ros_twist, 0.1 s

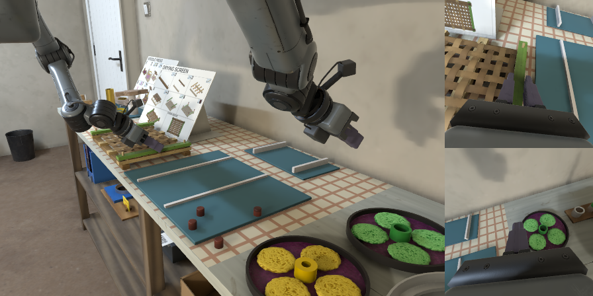R 599 -395 210, 82 -7 -57, -8 -100 0, 0. L 395 213 51, 77 5 -63, 7 -100 0, 23. Base. Camera 50 -813 418, 48 81 -33, 86 -50 0

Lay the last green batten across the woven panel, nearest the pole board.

right_twist: {linear: {x: 0.000, y: 0.000, z: 0.000}, angular: {x: 0.00, y: 0.00, z: 0.00}}
right_gripper: {position: 0.000}
left_twist: {linear: {x: 0.000, y: 0.000, z: 0.000}, angular: {x: 0.00, y: 0.00, z: 0.00}}
left_gripper: {position: 0.035}
cmd_vel: {linear: {x: 0.000, y: 0.000}, angular: {z: 0.00}}
